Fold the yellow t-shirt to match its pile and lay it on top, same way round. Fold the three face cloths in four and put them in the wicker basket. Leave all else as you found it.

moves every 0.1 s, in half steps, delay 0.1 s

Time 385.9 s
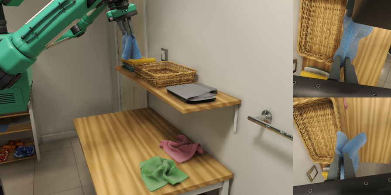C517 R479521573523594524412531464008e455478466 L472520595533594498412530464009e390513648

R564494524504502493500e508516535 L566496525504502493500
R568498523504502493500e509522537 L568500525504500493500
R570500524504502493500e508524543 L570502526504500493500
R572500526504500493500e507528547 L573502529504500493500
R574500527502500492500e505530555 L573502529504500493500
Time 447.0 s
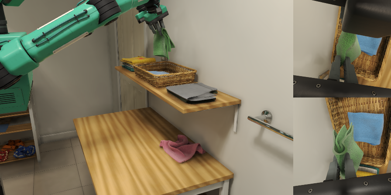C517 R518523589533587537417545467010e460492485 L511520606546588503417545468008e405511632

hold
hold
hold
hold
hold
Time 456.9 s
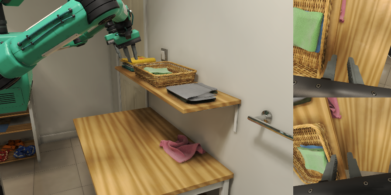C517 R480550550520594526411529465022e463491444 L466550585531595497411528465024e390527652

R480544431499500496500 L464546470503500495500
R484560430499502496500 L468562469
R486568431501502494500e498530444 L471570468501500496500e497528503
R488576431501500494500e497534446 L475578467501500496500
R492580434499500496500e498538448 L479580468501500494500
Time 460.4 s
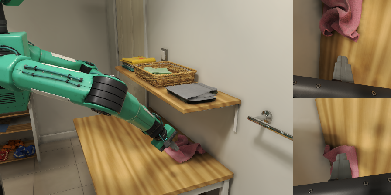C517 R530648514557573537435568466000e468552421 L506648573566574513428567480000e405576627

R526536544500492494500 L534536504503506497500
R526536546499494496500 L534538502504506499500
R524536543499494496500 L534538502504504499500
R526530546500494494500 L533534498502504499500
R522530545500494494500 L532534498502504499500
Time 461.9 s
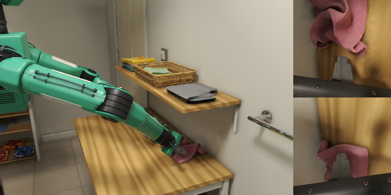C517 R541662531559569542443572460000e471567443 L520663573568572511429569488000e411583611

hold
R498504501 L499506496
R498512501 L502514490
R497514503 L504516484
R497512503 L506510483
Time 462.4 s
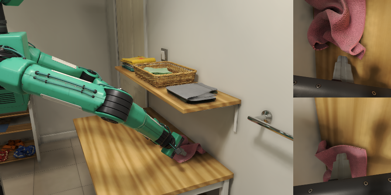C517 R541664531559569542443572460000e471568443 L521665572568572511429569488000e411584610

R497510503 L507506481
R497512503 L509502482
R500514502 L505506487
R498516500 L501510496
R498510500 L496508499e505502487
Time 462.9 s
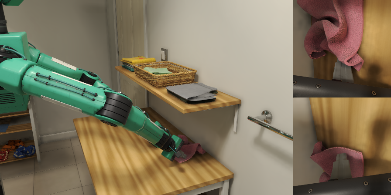C517 R541668531558569542443572460000e470571445 L524668567568572511429569488000e413586603

R498502501
hold
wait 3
R497498503
hold
hold
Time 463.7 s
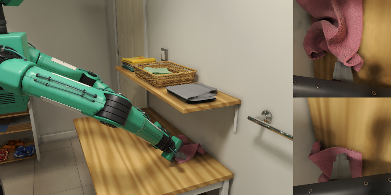C517 R541669531559569542443572460000e469572446 L524668567569572511429570488000e413586602

R500498502
hold
R498498501
hold
R498500500
R498504500
hold
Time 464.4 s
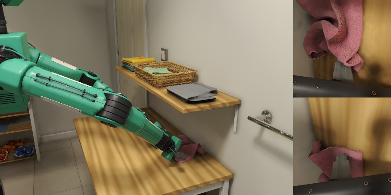C517 R541669532559569542443572460000e469572446 L524668567569572511429570488000e413586602

hold
hold
R477502492498502500500 L475506500500496502500
R456502485498506500500e496504476 L454506501500494502500
R445502482500508502500 L443504504500492502500
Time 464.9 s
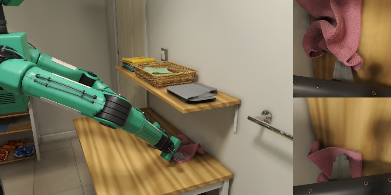C517 R539669531559569541443572460000e469573445 L521668567569572512429570487000e413586603

R446502486499508504500 L441504506499492504500
R448504487497506505500 L442504508499492506500
R447504489497506505500 L443504513499494506500
R447504489497508505500 L443504515499494506500
R447504491497508505500 L440504516499492506500e481500534
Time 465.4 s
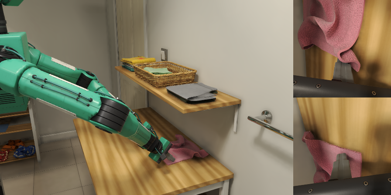C517 R525669527560571536439570463000e468573437 L507668569566574516429568482000e407588614

R446504493496506507500 L440504516499492506500e482498533
R446504493496506507500 L442504517499492506500
R446504493496506507500 L443504515498494508500
R444504494496506509500 L441504514498494510500
R443504496493506511500e503494505 L441504514498494510500
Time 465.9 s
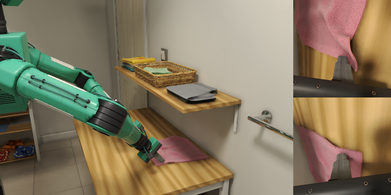C517 R512669525558575531433566465000e467574433 L493668573561577519427564477000e401587623

R445504497493504511500e504492507 L441504514497496512500
R445504497495504511500e503496505 L441504514497496512500
R445504497495504511500 L441504514497496512500
R443504498495504513500 L441504512495496511500
R444504501495504513500 L441504514495494511500
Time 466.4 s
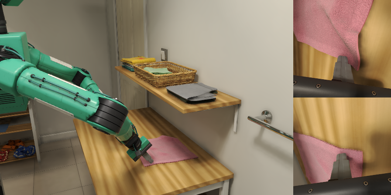C517 R499669525552582525426558465000e467572433 L479668576554582519422557473000e395587631

R444504502493504511500 L441504514497494512500
R446504501493504511500 L445502513497496512500e482492522
R465504501 L463502507e490492514
R485504500499502504500
R494502499
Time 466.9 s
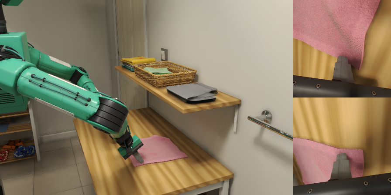C517 R488669525547586520421551465000e467573434 L467668579547586518420550469000e390586638

hold
R492504498500500502500 L491502502
R473504500499500504500 L472504503499500504500
R452504501496500507500 L451504506498500508500
R442504502496500509500 L438504507496500509500
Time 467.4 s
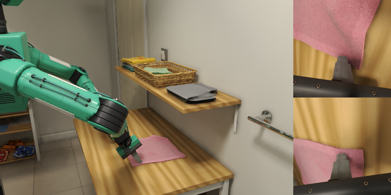C517 R485669525545587520420549465000e467573434 L464669579546587518419549468000e389585639

R437504503496502509500e502504515 L436506509496500509500
R439504503496502509500 L435506511498500510500
R438504507495500511500 L437504513497500512500
R438504507495500511500 L437504513495498511500
R438504507495502511500 L437504513496498509500e473490524
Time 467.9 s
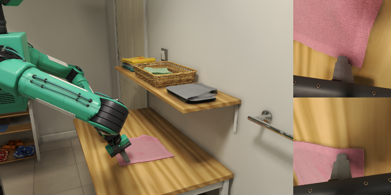C517 R470669527538591516416541464000e467574437 L449669582539591515415541467000e381585645

R438504507496502509500 L435504511498500510500e474490522
R438504507496502509500 L437504511497500512500
R437504503495502511500 L436504509497500512500
R436504501497502512500 L437504505495500511500
R436504499497502512500 L435504502495500513500
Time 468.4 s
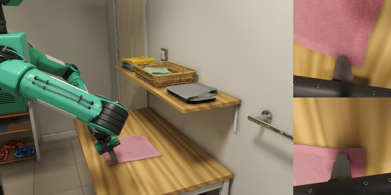C517 R454670528530594512413533464000e467578441 L433669584531594512412533466000e373583651

R437504497495500511500e498512518 L434504500497500514500
R435504494495500513500e498510518 L435504498497500514500
R436504492495502513500e497512514 L435504496495500511500
R437504486495502511500 L436504492495500511500
R440504485496502509500 L437502488497500512500
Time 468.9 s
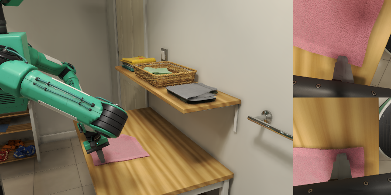C517 R439670527521597508410523464000e466581445 L418669584521597508409523465000e366582656

R441504481496500509500 L438502485498500510500e487502503
R445504480496500509500 L441502481498500510500e489502503
R464504487 L462502488e494504500
R485504492 Le498502500
R495504497500500502500
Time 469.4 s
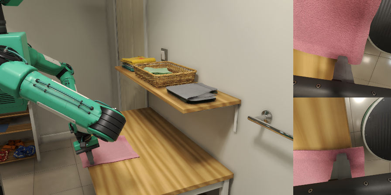C517 R427670524515599506408516464000e464585445 L406670581515599506408516464000e362583657

L496502499
hold
hold
R495474497505500497512 L494474499498500493512
R489450493512498493528 L490450498495502486528
R484452492516496483500 L484450492499502477500
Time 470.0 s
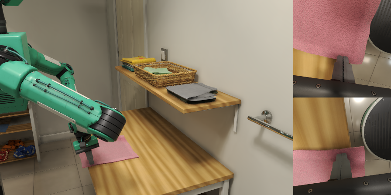C517 R427668524515599507408517464010e464584444 L405668581516599505408517464011e361582657

R476468488518496476515 L477468486503502470515
R471480485519496472500 L471480483504504466500
R469484484522498470511e483530494 L469484484505504464511
R470492486519496472500 L473488483507502465500e466526496
R476496490519496472508 L479494486507502465508
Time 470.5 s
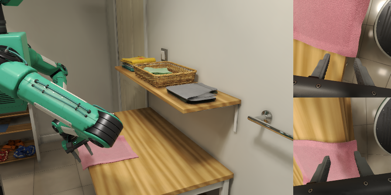C517 R421660521535590524416542466054e461588440 L399659578542591506415541467054e350584660

R482504491518496469500 L484504490507504465500
R484512492518496469506e465550493 L485512494508504467506
R487520495518496469500e455556481 L489518495510504467500
R489524495515496471500e452554476 L491522494508504467500
R493516496509498482500e469532484 L493514496505502479500
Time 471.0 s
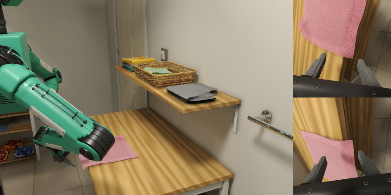C517 R416662519556573539432568473068e453599438 L395661576568573510431568473068e341592657

hold
R500500500 L500500500
hold
hold
hold
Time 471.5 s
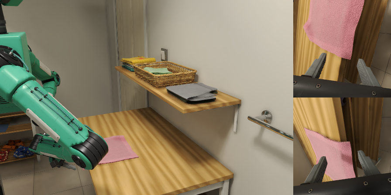C517 R415664519562566542438574475068e449604436 L394663575574566511438574475068e339595655

R499500498 L499498498
R499500496
L501498496
hold
L499498498
hold
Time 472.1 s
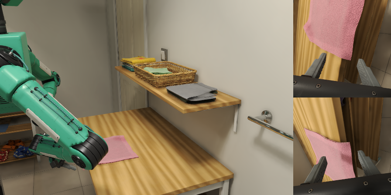C517 R415664518562566542437574475068e449603436 L395663575574566511438574475068e340595655

R500510500e494504492 L500510500
R504528501e483514479 L504530501
R510538502500500498503e481516479 L508538502500500500503
R516532504 L514532503
R525522508 L520522509
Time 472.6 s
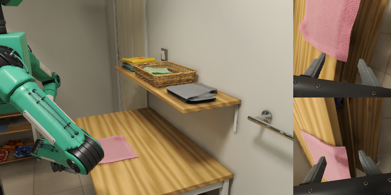C517 R417670519562566542438574475071e446606433 L396669575574566510438574475071e340597654

R532514512 L530514514
R535506515 L535506515e521490505
R538502514 L540502514e523488506
R531494510500500500497 L531494510500500500497e515488506
R514482503 L511484505e505490505
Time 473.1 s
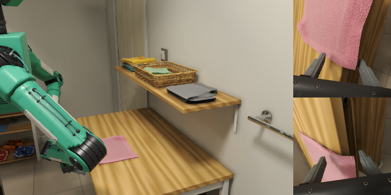C517 R426673522562566543438574475071e448604433 L405672579574566510438574475071e344595654

R498476500500500500492 L496478499500500500491
R492478498 L493476496
R492482498502500500484 L495480497500500498484
R491486496 L493486496
R489492495500500500486 L489492495500500500486
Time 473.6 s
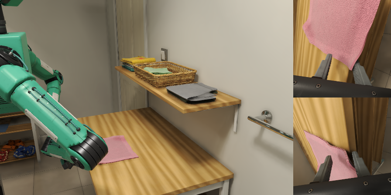C517 R426668522562566543438574476044e450602432 L405667579575566510438574475044e344593655

R487502495 L487502495
R489508495500500500488 L489508495500500500488
R491510496 L491510496
R491508496500500500491e500502506 L491508496500500500491
R491506496 L493506496
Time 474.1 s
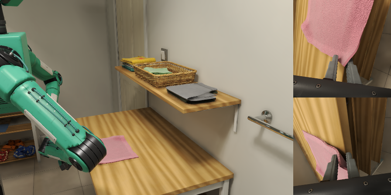C517 R423669521562566543437574476010e448603432 L402669578574566510438574475009e343594655

R495504497 L495504497
hold
L496500499
R498500500500500500495 L498500500500500500495
hold
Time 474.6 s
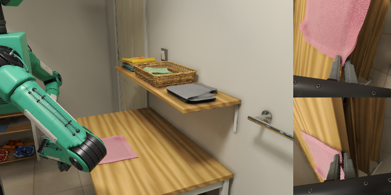C517 R423670521562566543438574475004e448603432 L401669578574566510438574475003e343595654

hold
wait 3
R496478499495500511500 L498478501497500512500
R496456501490500522500 L495456503492500525500e512456526
R500446502489500528500 L499446504489500528500e517444531
R501450502488500530500 L501448504489500528500
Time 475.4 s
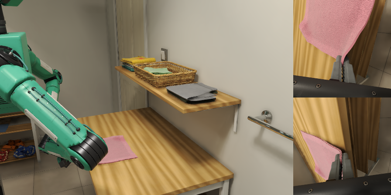C517 R422665521556572540432568473003e451600431 L401665578569572508432568473003e343591657

R505450505488500530500 L505450505489500528500
R508452508489500528500 L506452508488500530500
R514454510489502528500e534448504 L512454511488500530500
R516454512489502528500e535444507 L516454512487500528500
R515452514488500530500 L517452513487500528500
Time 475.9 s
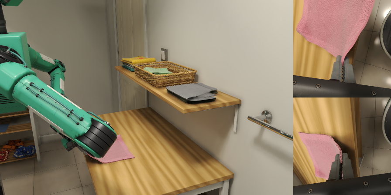C517 R424653523535588532417545467003e459588431 L403652580547588500417544468003e347576664

R515450514488500530500 L515450514489500528500
R517446515491500527500 L517446515489500526500
R519442515493500521500 L518442517492500523500
R522440518493500519500 L520440519493500521500
R522438518491502520500 L522438520493500519500
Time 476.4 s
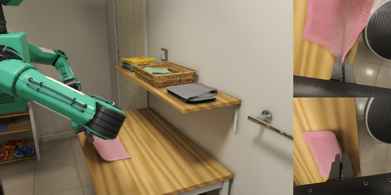C517 R429639527512596524409521464003e466575432 L408639585525596491409520465003e351561668

R518436517491502520500 L520436519491500518490e509450504
R515434516493500519500 L513434516491500520500
R505434512494500515500 L503434511494500517500
R499432506495500513500e514460512 L496432507495500513500
R491432504496500509500e514460512 L493434504496500509500
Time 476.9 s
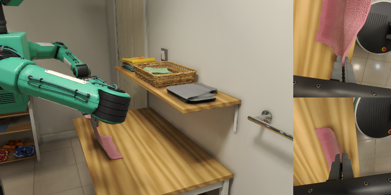C517 R434622532496598517407502464003e470564435 L412622589508598484407502464003e351549670

R491432504498500508500 L492432506498500508500
R488432505498500508500 L490430506498500508500
R487430503498500508500 L487430503498500508500
R485430502497500505500 L485430500498500508500
R483434502497500505500e507482512 L484434500497500505500e491468502
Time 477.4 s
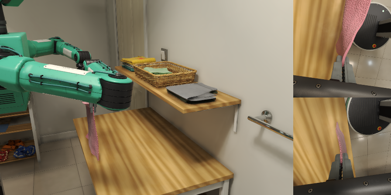C517 R432604533488598514407494463003e473554439 L410604591501598482407494464003e348541671

R487458501e506476510 L488458499
R494484499500500502500e501486502 L494484499500500502500
R499498498e500496498
hold
hold
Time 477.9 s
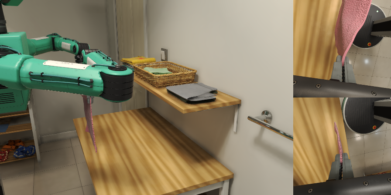C517 R430595533486598513407492464003e474549441 L408594592498598480407491464003e347536671

hold
hold
hold
hold
hold
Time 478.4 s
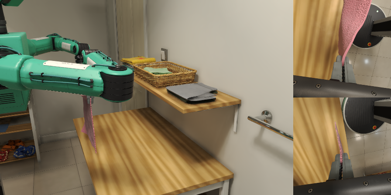C517 R430595533486598513407492464003e474549441 L408595592498598480407491464003e347537671

hold
R499498498
hold
hold
hold
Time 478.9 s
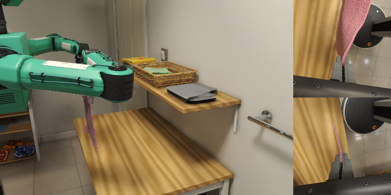C517 R430595533486598513407492464003e474549441 L408595592498598480407491464003e347537671

hold
hold
hold
hold
hold
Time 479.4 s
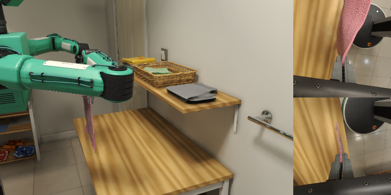C517 R430595533486598513407492464003e474549441 L408595592498598480407491464003e347537671

hold
hold
hold
hold
hold
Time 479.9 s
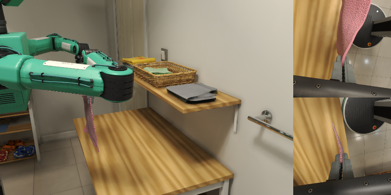C517 R430595533486598513407492464003e474549441 L408595592498598480407491464003e347537671

hold
hold
hold
hold
hold
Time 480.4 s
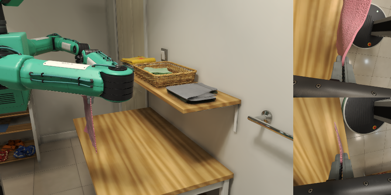C517 R430595533486598513407492464003e474549441 L408595592498598480407491464003e347537671

hold
hold
hold
hold
hold
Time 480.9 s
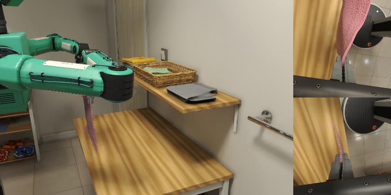C517 R430595533486598513407492464003e474549441 L408595592498598480407491464003e347537671

hold
R472510487499500506500 L472508487499500504500
R448522479498500510500 L448520477498500508500
R444530476496500509500 L444530476496500509500
R453536480496500509500 L455536483496500509500
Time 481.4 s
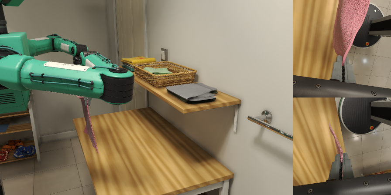C517 R425598531483598512408488464003e474552441 L403597589496598480407489464003e345538672

R467546485496500507500 L466546487498500510500
R478554488499500506500 L476554488498500508500
R484560490499500506500 L482560489497500505500
R487564493499500506500 L487562493497500505500e504524499
R497566497 L494564499499500504500e511522497
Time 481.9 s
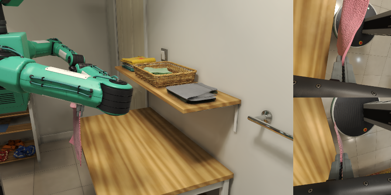C517 R417611528476597509409481464003e472561440 L395610586489597477408481465003e344544672

R506564501500500502500 L506562501e515522498
R516556504 L515556506
R525548506500500498500 L523550508
R536540511 L536540513500500498500
R547532518501500496500 L545532517501500496500
